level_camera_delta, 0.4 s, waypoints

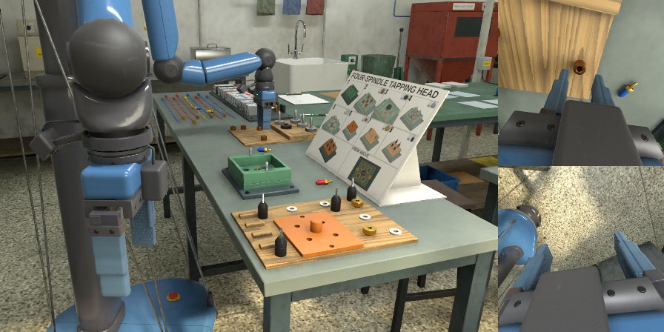R -136 259 421, 0 100 0, -4 0 -100, 94. L 52 348 1442, 0 100 -1, 30 -1 -95, 36. Base. Camera 415, 0 33 94, 100 0 0

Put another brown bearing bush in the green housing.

R500500500 L501537502501500500500 B500500500
